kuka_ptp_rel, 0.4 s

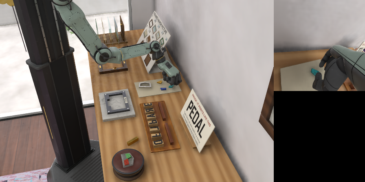R joints -69 17 68 -36 -73 74, 387 487 869, 0 0 -100, 100 3 0, 10, tips 22 36 129, 24 77 130, 8 52 89, -14 48 80. Torso joints 825. Base. Camera 1246 -785 1979, -54 59 -60, 76 65 -4

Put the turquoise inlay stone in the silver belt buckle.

PTP_REL {A1 0.01, A2 0.83, A3 -4.23, A4 -0.68, A5 2.75, A6 2.12}
GRIP(9.7)
